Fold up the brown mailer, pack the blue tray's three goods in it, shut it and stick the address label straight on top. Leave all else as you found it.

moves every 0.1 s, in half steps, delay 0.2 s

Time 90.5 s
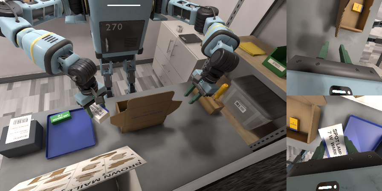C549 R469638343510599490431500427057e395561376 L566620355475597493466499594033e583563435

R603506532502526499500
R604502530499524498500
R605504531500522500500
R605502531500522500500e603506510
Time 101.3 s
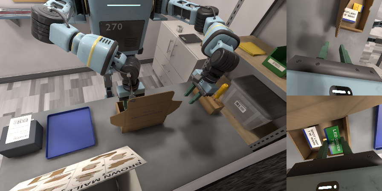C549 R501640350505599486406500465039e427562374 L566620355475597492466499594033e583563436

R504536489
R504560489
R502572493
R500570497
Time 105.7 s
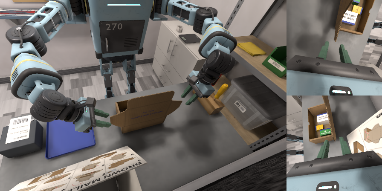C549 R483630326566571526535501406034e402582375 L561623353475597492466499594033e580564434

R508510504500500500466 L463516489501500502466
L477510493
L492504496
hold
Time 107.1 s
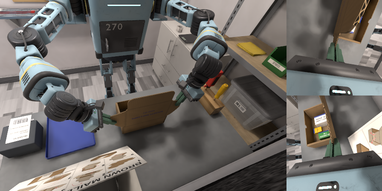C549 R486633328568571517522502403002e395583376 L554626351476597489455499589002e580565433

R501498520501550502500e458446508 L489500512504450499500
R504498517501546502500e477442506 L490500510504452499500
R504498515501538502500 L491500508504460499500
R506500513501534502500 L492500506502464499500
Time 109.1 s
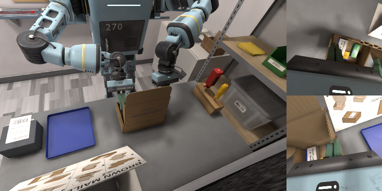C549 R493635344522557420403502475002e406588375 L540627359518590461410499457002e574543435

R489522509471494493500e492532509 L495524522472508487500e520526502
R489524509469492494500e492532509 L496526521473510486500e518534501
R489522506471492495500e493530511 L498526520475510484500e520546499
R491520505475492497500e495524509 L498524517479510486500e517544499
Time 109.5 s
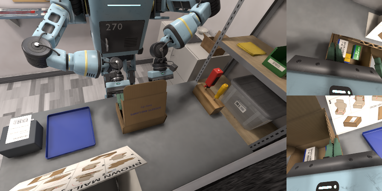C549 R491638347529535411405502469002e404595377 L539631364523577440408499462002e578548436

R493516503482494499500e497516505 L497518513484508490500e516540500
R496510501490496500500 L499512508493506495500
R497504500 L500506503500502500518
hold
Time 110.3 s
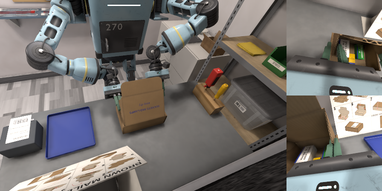C549 R490642348537517409407498462002e403599378 L538635368525564428405502468020e581556436

L486458547505504496530
L493450549518516493500
L505456542534528488500e517424543
L514462533543536486500e509416547
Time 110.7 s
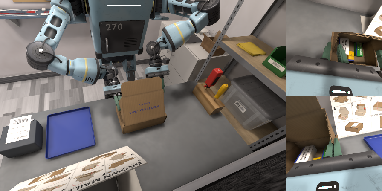C549 R490642348537517409407498462002e403599378 L537629375524566429404504471031e584550440

L517464525546540484500
L518466516544542485500
L516468507541544487500
L516470495541548490500
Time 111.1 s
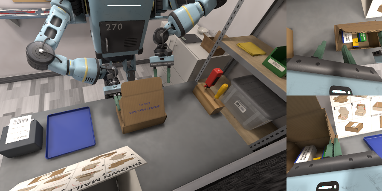C549 R490642348537517408407498463002e403599378 L540621381516583446402520501050e585534449

L516472482538548493500e507508502
L518474468535550495500e511532488
L519478459533554496500e501540473
L516480453533556499500
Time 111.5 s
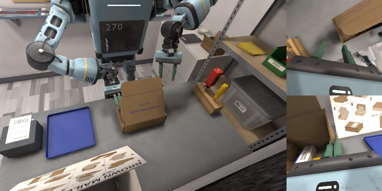C549 R490642348537517408407498463002e403599379 L543614379508594467411521539050e586535450

L513476449530556499500
L504480445529556497500
L488486443526554497500
L454498447517546499500e419526434
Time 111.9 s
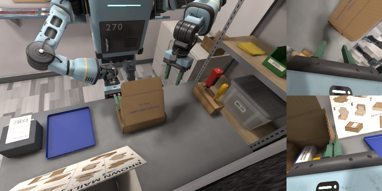C549 R490642348536517408407498463002e403599378 L547610369500599489434509575050e581543440

L423510452507534499500e415522443
L415514458502524499500e421520456
L424516466500518500500
L454508478497510500500
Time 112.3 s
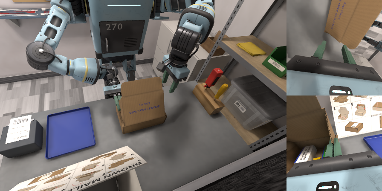C549 R490642348536517408407498463002e403599379 L535610358500600500460500591050e563548427

L482504491499504498500
R500502500
hold
L501502502498500501506
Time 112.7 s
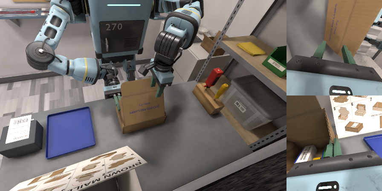C549 R490642348537517408407498463002e403599379 L527611355500600500466500594050e557550425

L497512515
L494526531500498500500
L492538535
L491548530
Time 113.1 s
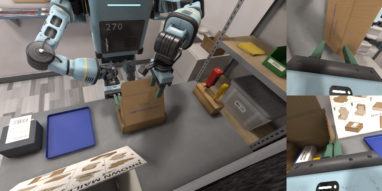C549 R490642348536517408407498463002e403599379 L526613357500600500466500594056e561550426

L495556519e510514500
L499560508
L502550499507500502500
L503540495514500504492
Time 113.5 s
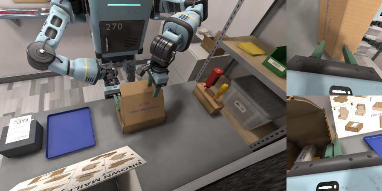C549 R490643349536516408407498463002e403600379 L525621362500600500465500594056e563552427

L504530492500500500500
L505522491478500489485
L507514489466500486500
L507510489463500486492e518466516
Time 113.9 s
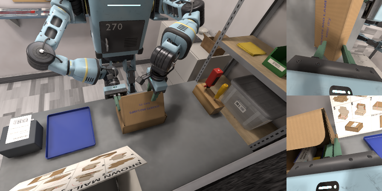C549 R490643348536517408407498463002e403599378 L525628361499600502465498594042e563555426

L508508488465500485500e508464514
L506506488467500485492e502466512
L507506489471500490500
R500500503499498498514 L503504495478500492494
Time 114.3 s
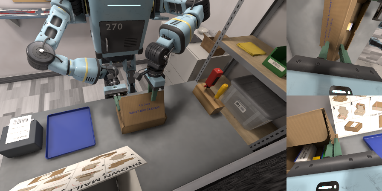C549 R490642348535518408407497464002e404599378 L526629359509597477467525591028e565548429

R501498502 L505504496485498494500
R498500504 L501506502
R491498520
R481494543
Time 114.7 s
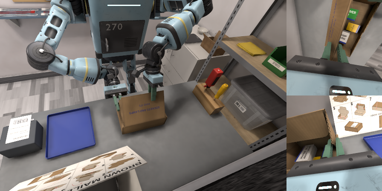C549 R490642348536518408407498463016e403599379 L526629358513592463468539586020e566545430

R477490554e491506505
R476490550e491502502
R465480518513502503500e470480498
R452470485525504508514e438452496
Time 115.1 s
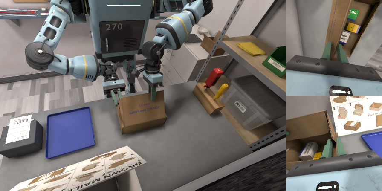C549 R486640358536518408407498463016e401600379 L526629358513592463468539586021e566545430

R434460466525502518500e416428501 L499508506499500498500
R419462460519496531500e404418511 L497514513495500497506
R409468458508488542500e401418524 L495524522488500494500
R405474459497482551500e401430536 L492528525485498494505
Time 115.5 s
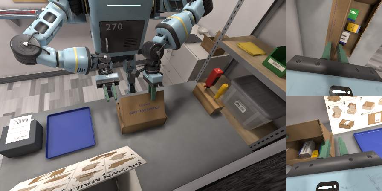C549 R474634355532534412407494464030e384587380 L526629359514591462469541586023e566545430

R399482464489480553500e401446549 L491532528485498494500e500510497
R392492469485480551500e401462562 L492534525486500496505e509528495
R392502477484480547500e401486578 L492534525489500496500e508530494
R393510486483480542500e401504590 L494532521492500496504
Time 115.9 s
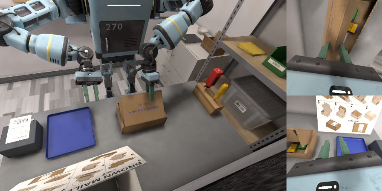C549 R453629347529544415421461453030e363574391 L524635364517586452470551581040e566546429

R390516491481480541500e408510600 L492534519495500497500
R390520494479480540500e418510605 L494534518496498498516
R390520494479478540500 L494522515510498502500
R390520494480478539500 L499510511525500508500
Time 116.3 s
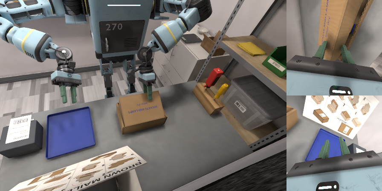C549 R430631344528542414445433450030e344576412 L522642368519582447472557578052e565551428

R391518493480480539500 L498502510533500512500
R393520494480480539500 L496502511534500514500
R391520493480480539500 L496506511534500514500
R393520494482480538500e481502569 L495508509534500514500e504518499
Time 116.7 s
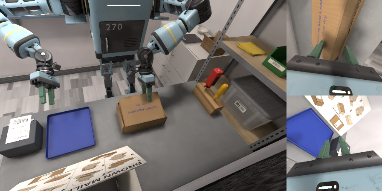C549 R406635343530538412475414455030e335575432 L522643371515591461469542585062e567551428

R401518495484482534500e487508560 L495512509534500514500e501524494
R415516497485484530500e493506542 L495514507533500515500e499530493
R445514498491490520500e496502521 L495522507531500513500
L495520504526500510500
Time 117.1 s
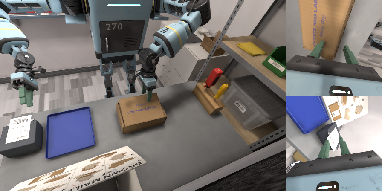C549 R384639343533535412505407465030e332575444 L521645373506599484466517592062e568556427

L497524503516502507500
L498524501
R500500500 L500516500
L498508501
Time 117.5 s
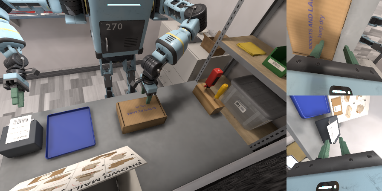C549 R380640342534534412512406468030e332575445 L521649374500600500466500594062e567562426

L500482500
L502448499501498502460
L512434483497490505460
L520444468492480512460
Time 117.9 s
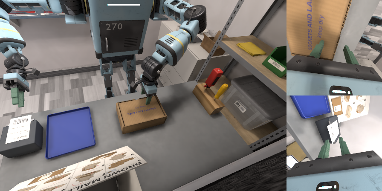C549 R380641342534534412512406468030e332575445 L521647374500600500466500594061e568560427

L530464458490474516460e528490516
L532474454488472517500e527496514
L532480454488472517500e525502516
L532478454487472518500
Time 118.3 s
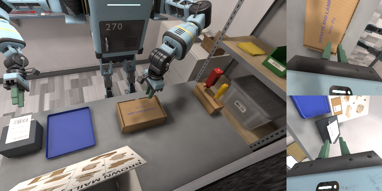C549 R380640342534534412512406468030e332575445 L525636367491599493452502588005e573557430

L532482454488472517500
L530486455488472517500
L530482455487472516500
L530480458487472516500
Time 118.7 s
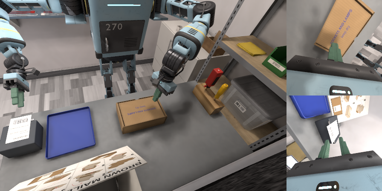C549 R380640342534534412512406468030e332575445 L532632357481597482435502576000e578559433

L519488472492482512500
L507496489
hold
L500500500
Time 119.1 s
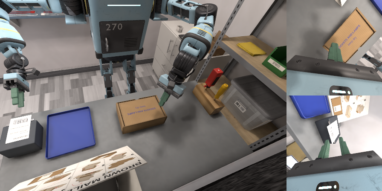C549 R380640342534534412512406468030e332575445 L537629350476593471423500564000e580561434

hold
R503514487
R507532474500498500500e510496446
R511532466e516492431
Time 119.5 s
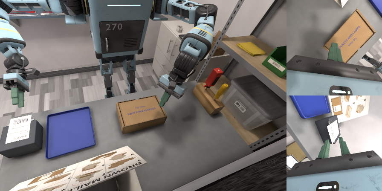C549 R380641342534534412512406468030e332576444 L537629350476593471423500564000e580561434

R514522466
R514512466
R513506469
R509502480
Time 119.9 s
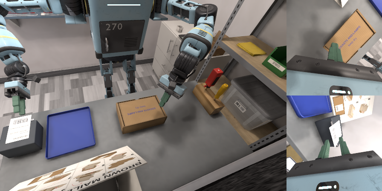C549 R382646334535534413512406468030e335575431 L537629349476593471423500564000e580561434

hold
hold
R500500500500500500470
hold
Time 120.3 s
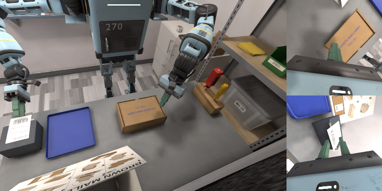C549 R383647331535534413512406468030e336575429 L537629350476593471423500564000e580561434

hold
hold
hold
R500506503501500502500
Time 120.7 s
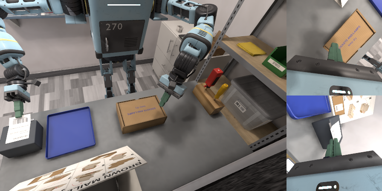C549 R384646331535533412512406469000e336575428 L537629350476593471423500564000e580561434

R500504503
R500486500
R500462497
R504440492 L500498500
R506438488
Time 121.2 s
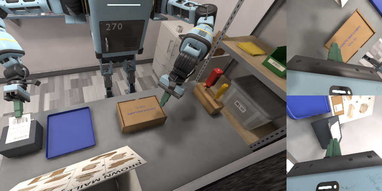C549 R384644331535534413512406468000e335575431 L537629349476593471423500564000e580561434

R517434476
R530432471
R560448485
R587472509
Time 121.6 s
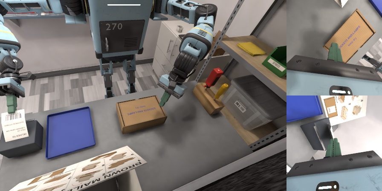C549 R386630327534534412513406468000e334572433 L537629350476593471423500564000e580561434

R601494526
R602500531
R603502532499502498500
R604504534
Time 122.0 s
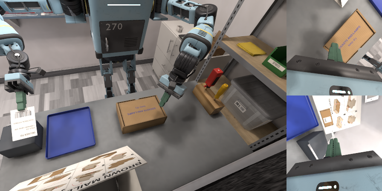C549 R404625329534535413513406468000e337573425 L537629350476593471423500564000e580561434

R604504534
R606504533
R603504532e555530425
R603504532
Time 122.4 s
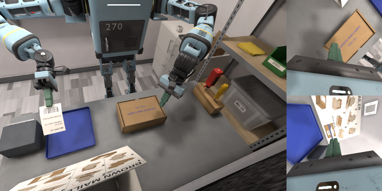C549 R427626336534534412512406468000e344579412 L537629349476593471423500564000e580561434

R606500533500502500500
R604502534
R603504535
R603504532e602536436
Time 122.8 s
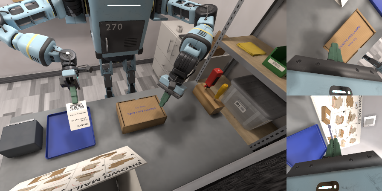C549 R449626343533534412512406468000e360586395 L537629349476593471423500564000e580561434

R603504532e608532443
R604502534500502500500e616534453
R603502532e618534464
R604504534e620532473
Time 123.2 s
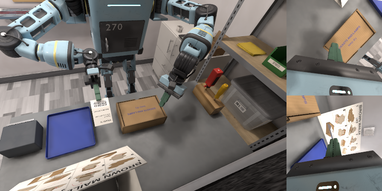C549 R471627350533534412512406468000e382594383 L537629349476593471423500564000e580561434

R604504534e620528483
R604502534e617526493
R598502532500500500500e609520502
R584502527
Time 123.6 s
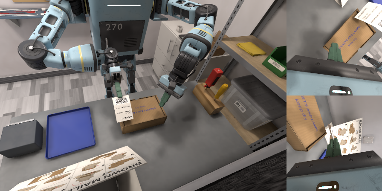C549 R494628357532534411511406468000e408600378 L537629349476593471423500564000e580561434

R553500519500500500500
hold
hold
hold
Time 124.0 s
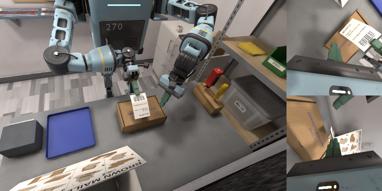C549 R509628362531534411512406468000e421603379 L537629350476593471423500564000e580561434

R498520504
R498540510 L496504498
R496544511 L471520493
R496534508 L445536486e461512470
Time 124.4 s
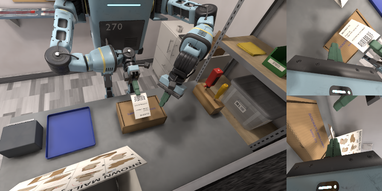C549 R508631362531534411512406468000e421605380 L537629349476593471423500564000e580561434

R495532509 L428548481
R496530511 L427550479
R496530511e502510506 L435552483
R498530510 L446552484500502500500
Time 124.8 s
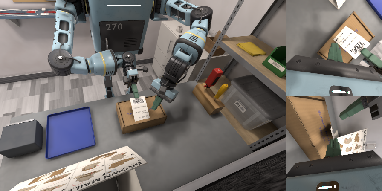C549 R508638364531534411511406468000e420609382 L525637346476593471423500564000e570566427

R498528507 L470546491
R497526505 L489534496
R498514504 L500516500
R500504503500500500514
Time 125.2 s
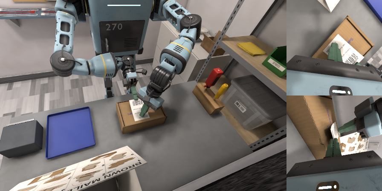C549 R507644366531534411511406468000e421612383 L516647344476593472424500565000e563572424

R500496500 L500506500
R500492500
hold
hold
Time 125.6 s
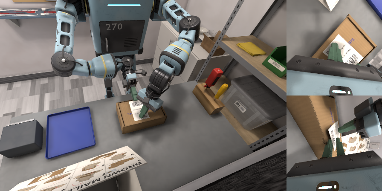C549 R507645366532534411511406468014e421612384 L516648344476593471424500565000e563573424

hold
R498498501
R494496521
R484496541500500500486
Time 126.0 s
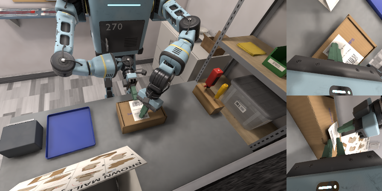C549 R507644367532534411511406468014e420612384 L516648344476593471424500565000e563573424

R479500550e499510506
R474504544502496499500e488506502
R464520513503484495500e444494494
R451536481502472490500e397480488
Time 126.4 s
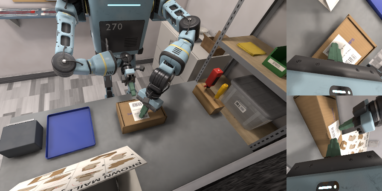C549 R503644376533534412511406468000e420613385 L516648344476593471424500565000e563573424

R450538463502470490500e387468491
R458534467504474492500e406470499
R479520471502484493500
R494512474500492497500
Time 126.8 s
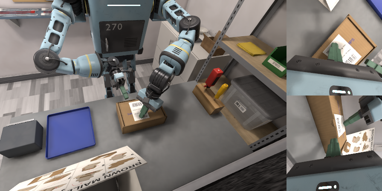C549 R493651371551533421511406468000e399608383 L516648344476593471424500565000e563572424

R502502483
hold
hold
L496506508
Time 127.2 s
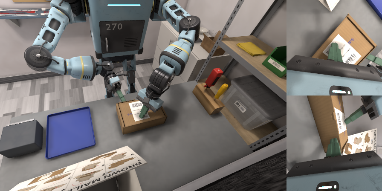C549 R492653368555532423511406468000e395607383 L516648344476593471424500565000e563573424

L492506519
L490506529
L488508533
L488508533
L486508534503500500500
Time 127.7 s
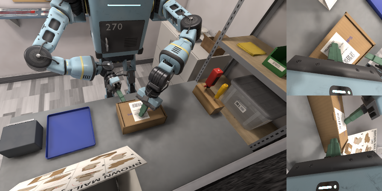C549 R492653368555532423511406468000e395607383 L515648347476592471424501565000e566570425

L488508536
L488508536
L488506536
R503500497 L488506533
